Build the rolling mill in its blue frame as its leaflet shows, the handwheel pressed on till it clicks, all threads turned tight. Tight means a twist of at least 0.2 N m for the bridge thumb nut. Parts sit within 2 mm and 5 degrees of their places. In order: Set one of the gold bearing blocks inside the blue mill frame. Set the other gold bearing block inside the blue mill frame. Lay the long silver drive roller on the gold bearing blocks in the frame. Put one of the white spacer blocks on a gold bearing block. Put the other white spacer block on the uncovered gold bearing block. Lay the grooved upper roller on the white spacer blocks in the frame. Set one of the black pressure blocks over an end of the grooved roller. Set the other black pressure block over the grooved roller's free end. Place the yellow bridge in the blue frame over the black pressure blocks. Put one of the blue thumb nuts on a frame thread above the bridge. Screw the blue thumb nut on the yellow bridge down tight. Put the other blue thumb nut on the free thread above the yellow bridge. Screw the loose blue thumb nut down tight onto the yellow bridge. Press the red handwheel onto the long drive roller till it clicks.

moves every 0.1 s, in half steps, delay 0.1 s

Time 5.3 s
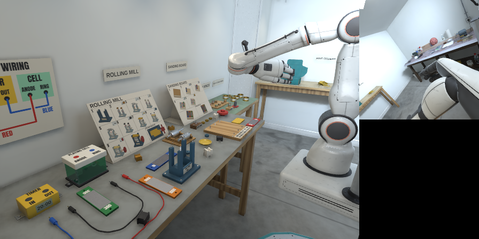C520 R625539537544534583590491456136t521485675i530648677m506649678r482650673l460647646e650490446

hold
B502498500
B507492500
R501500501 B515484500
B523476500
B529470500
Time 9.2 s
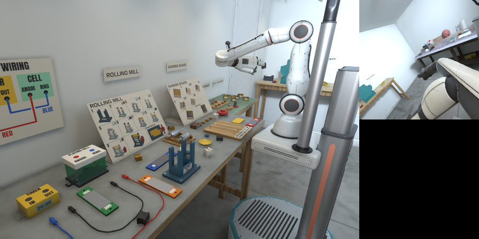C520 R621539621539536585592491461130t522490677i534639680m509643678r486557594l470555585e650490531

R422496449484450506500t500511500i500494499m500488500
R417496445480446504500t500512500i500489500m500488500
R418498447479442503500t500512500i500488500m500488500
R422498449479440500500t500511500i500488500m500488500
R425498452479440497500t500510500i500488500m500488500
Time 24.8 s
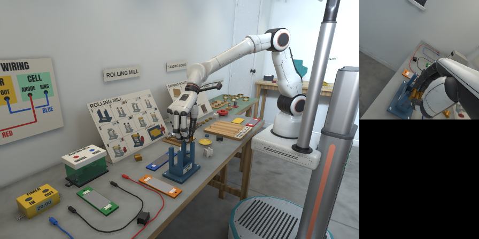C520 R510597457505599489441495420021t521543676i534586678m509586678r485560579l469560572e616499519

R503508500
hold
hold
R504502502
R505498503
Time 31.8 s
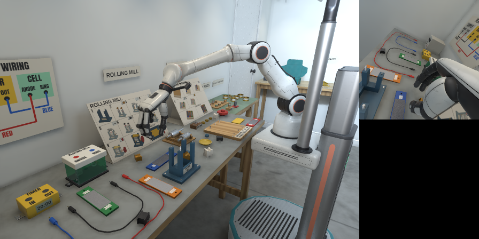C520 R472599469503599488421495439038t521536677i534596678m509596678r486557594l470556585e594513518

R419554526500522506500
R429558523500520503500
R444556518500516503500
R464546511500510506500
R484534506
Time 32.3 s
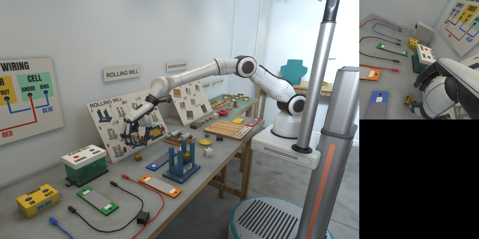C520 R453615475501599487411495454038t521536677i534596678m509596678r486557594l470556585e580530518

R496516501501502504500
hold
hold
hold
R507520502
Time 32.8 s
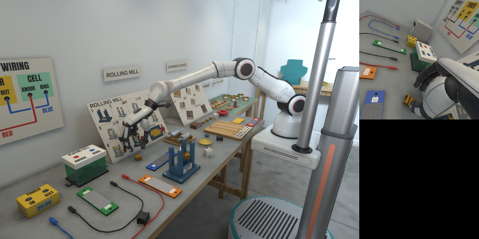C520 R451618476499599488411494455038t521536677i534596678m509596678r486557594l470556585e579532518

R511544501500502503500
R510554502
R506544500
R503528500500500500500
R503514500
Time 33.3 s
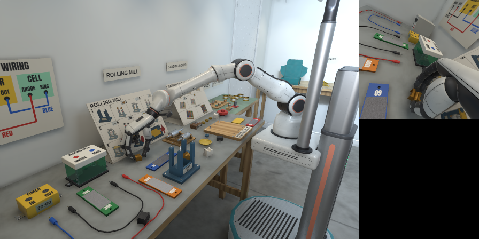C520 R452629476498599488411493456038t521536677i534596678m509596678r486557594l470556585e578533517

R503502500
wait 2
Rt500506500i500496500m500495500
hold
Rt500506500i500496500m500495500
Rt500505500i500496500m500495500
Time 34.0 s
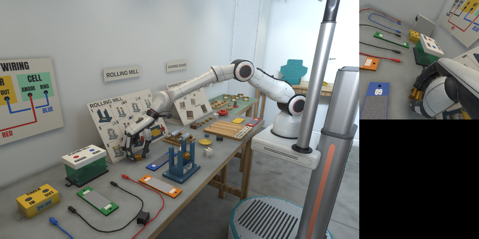C520 R452630476498599488411493456030t522541677i534592678m509592678r486557594l470556585e578534517

Rt500505500i500496500m500495500
Rt500506500i500495500m500500499
Rt500502499i499500500m500499499
Rt500510497i499497499m500495498r500500498l500500499
Rt501518494i499493497m499491497r500500496l500500496
R503500500t502524492i499489496m499488496r500500496l501500496
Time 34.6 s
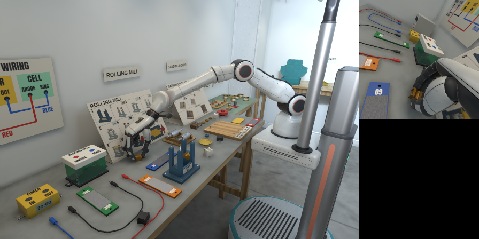C520 R452630476498599488411493456024t522544677i533589678m509589677r486557593l470556584e578534517

Rt502523493i499490497m499489496r500500496l501501496
Rr500500496l501501496
Rr500500496
Rr500501496l500501497
Rr500501496l500501497
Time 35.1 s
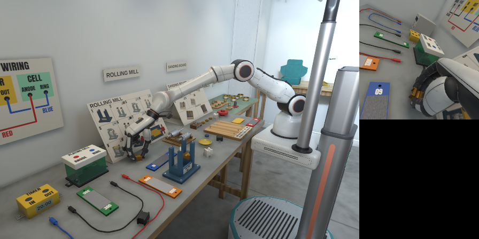C520 R452630476498599488411493456022t522546676i534589678m509588677r486557587l470557578e578534517

R503494500
R503484500r499501496l500501497
R506466498
R512448492500498500500
R525436480500494500500r500502499l500501499
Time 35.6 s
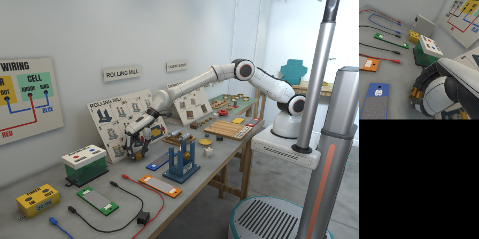C520 R453627476498599488411493456022t522546676i534589678m509588677r486558581l469559574e578533517

R540428470500486500500
R552426459500482500500
R561430454500480500500t501522493r499502499
R565436450501478499500
R567442449500476497500
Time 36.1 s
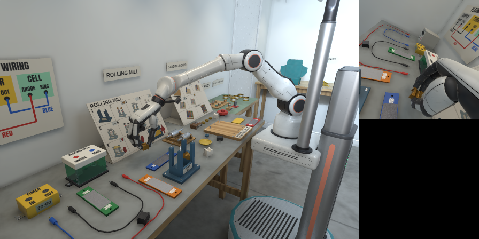C520 R463610467499599487417492445022t522546676i534589678m509588677r486560580l469560573e587521516

R570446446500476497500
R571448445500476497500
R573450443500476497500
R573454443499476499500
R570462446499480499500
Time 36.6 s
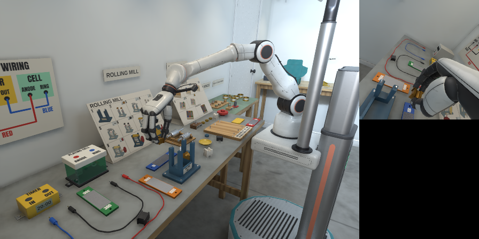C520 R482596452502599489431493428021t521546676i534588678m509588678r485561580l469560573e598511513

R565474450499482496500
R552490462500488497500
R533506476499494499500
R518512490499496499500
hold
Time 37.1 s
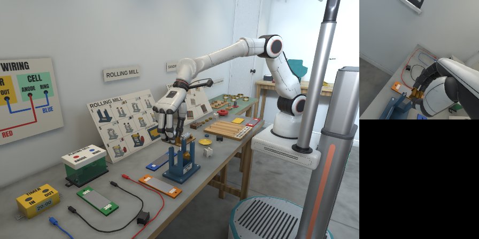C520 R497591441503599489441493420021t521546676i534588678m509588678r485561580l469560573e605506511

hold
hold
R503504500499498499500
R501510499499496499500
R500516500
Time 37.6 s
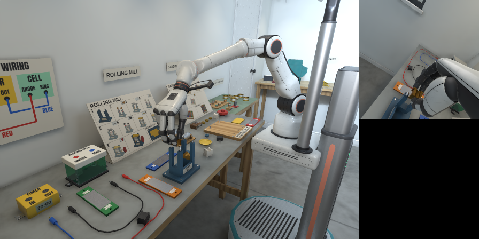C520 R498592440505599488442493419021t521546676i534588678m509588678r485561580l469560573e604507511

R501518501
R503514503
R503508500
R503504500
R503504500501500501500
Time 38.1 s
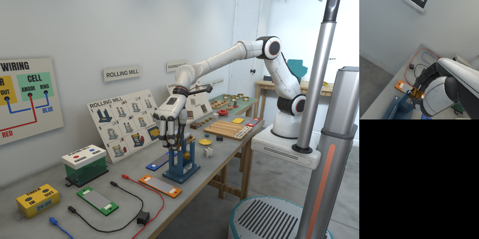C520 R497597440505599488443493418021t521546676i534588678m509588678r485561580l469560573e603508511

R501504501
hold
R501500501
hold
hold
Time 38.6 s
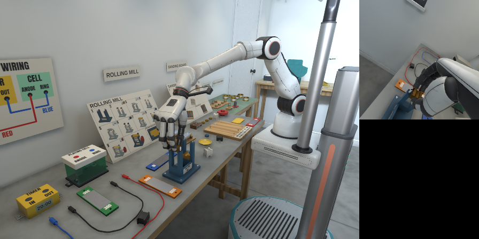C520 R497598440505599489443493418021t522545676i534588678m509588677r485561580l469560573e603508511

hold
R503514500
R503532500
R503550500
R501554501
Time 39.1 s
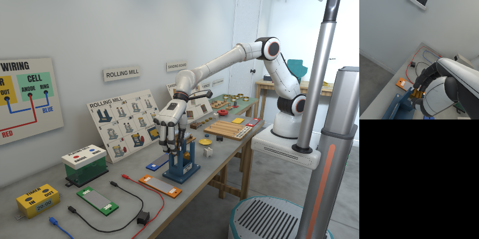C520 R497602440505599489443494418021t522545676i534588678m509588677r485561580l469560573e602509510

R501554501
R501548501
R503536500
R503520500
R501508501
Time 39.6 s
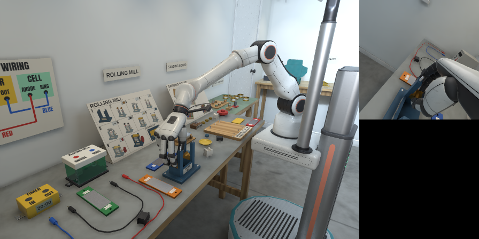C520 R497616440505599489443494418021t522545676i534588678m509588677r485561580l469560573e598512509

R501502501
hold
hold
Rt497489500i500505500m501505500r500499504l502499503
Ri499505500m501505499
Rt498489500r498499504l501499503
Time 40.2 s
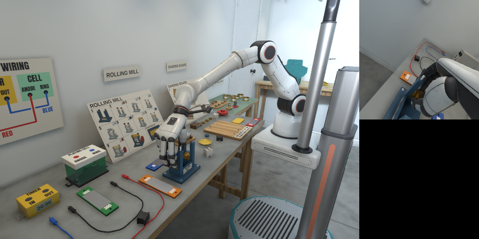C520 R497617440505599489443493418023t521544676i534589678m509588677r485561580l469559573e598513509

R503500500t498488500i499505500m500505499r498499504l501499504
Rt499496500i499506500m498507501r498499504
Rt499499500i498507500m498507501r499500505l501500504
Rt499503500i498506501m498507502r499500505l501500504
Rm498504501r499500505l501500504
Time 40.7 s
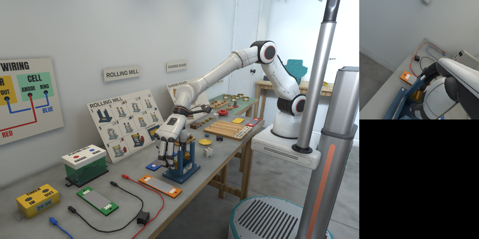C520 R497618440505599489443493418046t518531676i532598678m508598677r483559588l469558579e598513509

Rt500501500r500500505l501500504
Rr500500505l502500504
Rr500500505l502500504
Rr500501505l502501504
R501494501r500502510l501501509
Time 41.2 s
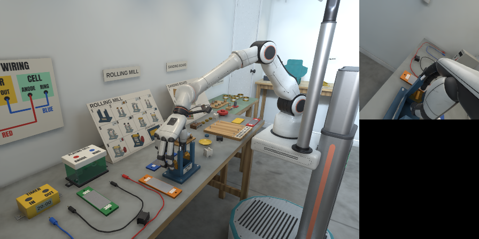C520 R497618440505599489443493418048t518533676i530602678m506602678r483560595l469557586e598513509

R501478501r500502510l501502509
R501458501r500503510l500502509
R501438501r500504510l500503509
R503422500r500505510l500504509
R501412501r500505510l500504509
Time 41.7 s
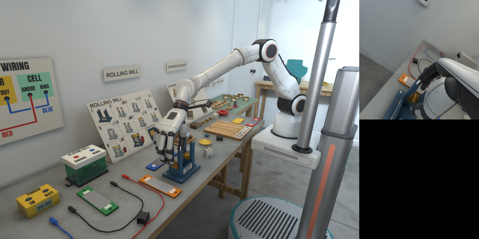C520 R497610440505599489443493418048t518533676i530602678m506602678r483564610l470559599e600511510

R502414506500502500500r500506510l500505509
R501424526500510500500r500507510l499505509
R500438548500520500500r500508510l498505508
R499458571500530503500r500509509l498505508
R501478585500534503500r500510509l500505507
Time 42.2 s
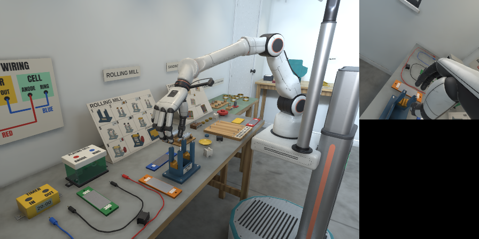C520 R497589445503599488437493423048t518533676i530602678m506602678r483574627l467565614e608504514

R500494588501536501500r500509508l502503505
R499502586503536503500r500506507l503503505
R499506581503536503500r500503506l502502505
R500508578503538503500r500502505l502502505
R498512576503536503500r500502505l502502504
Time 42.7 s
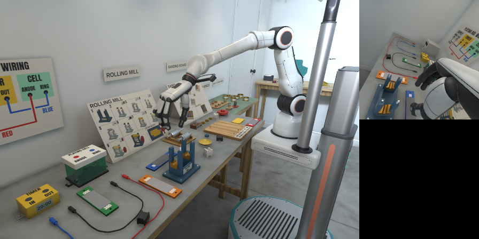C520 R496587468496599488415490449048t518533676i530602678m506602678r483586640l468572625e621497521

R500514575505536503500r500502505l502502504
R500516572505536503500r500503505l502503504
R500514569504534502500r500503505l502503504
R499514565504532502500r500503505l502503504
R501516561505532503500r500503505l501503504
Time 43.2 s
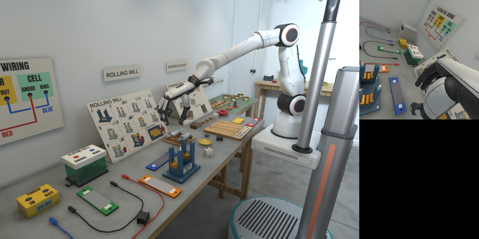C520 R495591488491599491402489481048t518533676i530602678m506602678r483590648l469576632e628494524

R501516558505530503500r500503505l501503504
R498514558504528502500r500503505l501503504
R498516564504532502500r500503505l501503504
R499520568506534500500r500504505l501503504
R499522571506536500500r499504504l501503504
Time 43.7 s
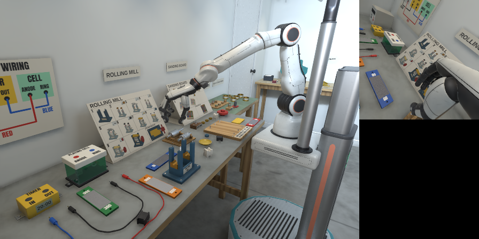C520 R494595505487599496401487510048t518533676i530602678m506602678r483595657l470581639e629493525

R497524575506536500500r499505504l500504504
R497528578506536500500r500505504l500504504
R497532581504536502500r500504504l500505504
R497536578504534502500r500504504l500505503
R499538568506532500500r500504504l500505503
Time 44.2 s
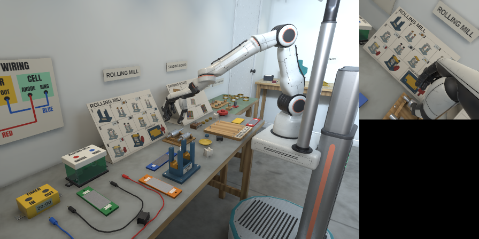C520 R493601524487599503409487539048t518533676i530602678m506602678r483602663l470586645e625495525

R500536548506522500500r500505503l499505503
R500532527506512500500r500505503l499505503
R502520511503506500500r500506503l499505503
Rr500505503l500505502
Rr500505503l500505502
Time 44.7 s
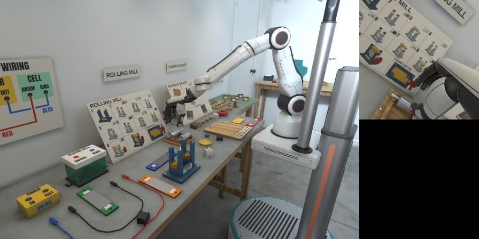C520 R493611538487599508419485557048t518533676i530602678m506602678r483610670l469595651e618497526

Rl499505502
R503502500l499505502
R504514499l499505502
R507530496501502499500l499506501
R507546496l499506501
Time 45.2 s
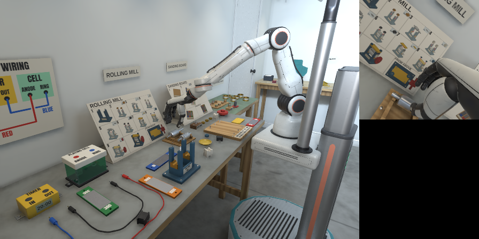C520 R493612538487599509419485557048t518533676i530602678m506602678r483615673l468604654e618498525

R506554498l499506501
R503548500l499505501
R503536500l499505501
R503520500l499506500
R503510500l499507500
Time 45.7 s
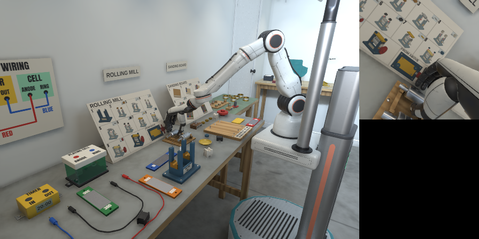C520 R494625537488599509420485558048t518533676i530602678m506602678r483615673l466614656e611501524

Rl498507499
Rl498507499
Rl498506499
hold
Rt501511500i500491500m500491500l500502500
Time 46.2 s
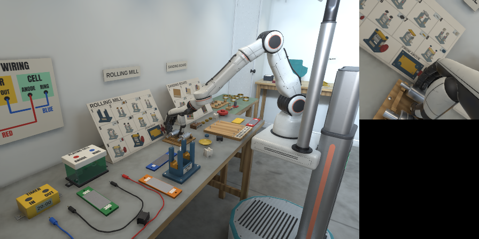C520 R494626537488599509420485558048t518533676i530602678m506602678r483615673l464623655e610501524

Rt502522500i501491501m499488500
Rt502523499i501491501m499488500
R501498501t503526496i500489499m500487498
Rt505535491i499487498m500486497l500501500
Rt505537490i499485497m501485496
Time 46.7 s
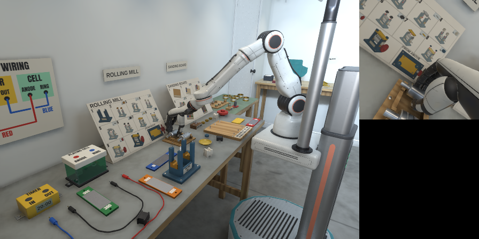C520 R494626537488599509420485558030t519543679i531594680m505594680r483615673l463627655e611501524

Rl500502499
Rt505537490l500503499
Rt504537490i499486497
Rl499504499
hold
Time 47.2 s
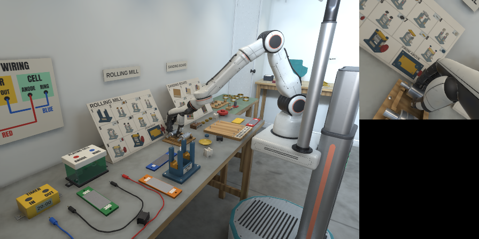C520 R494626537488599509420485558029t519543680i532594681m505594680r483615673l463628654e611501524

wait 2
R500492503
R500478500
R501456489
R503436470
R508426445
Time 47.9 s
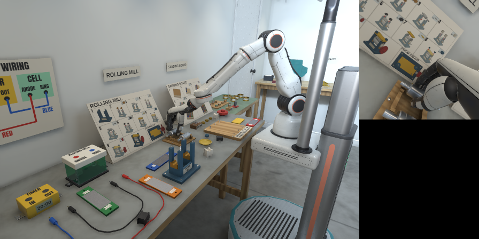C520 R494624536488599509420485558029t519544680i532595681m505595681r483615673l462629654e613500524

R511428426
R512432411
R514440407
R516448406
R513448403
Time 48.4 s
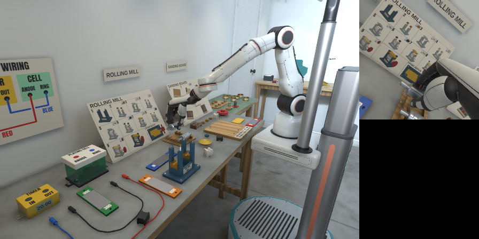C520 R497605516488599510420484558029t519544680i532595681m505595681r483615673l462629654e621497519

R514452402
R514454402
R515456399
R513458400
R515462399
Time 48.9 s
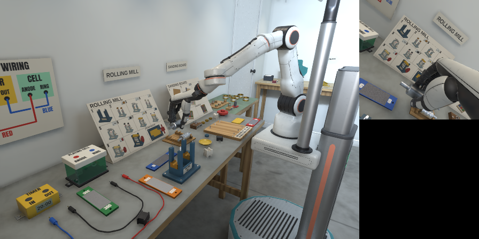C520 R500595492488599510420484558029t519544680i532595681m505595681r483615673l462629654e623497512

R515466399
R513470395
R513482397
R514500407
R512518423
